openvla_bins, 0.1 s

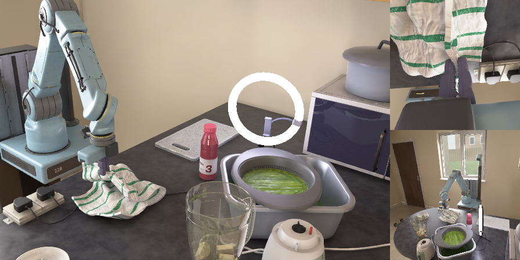R -259 114 1145, -3 91 42, -54 34 -77, 4. Camera 716, 3 -91 -41

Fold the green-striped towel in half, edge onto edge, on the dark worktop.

128 128 128 128 128 128 1
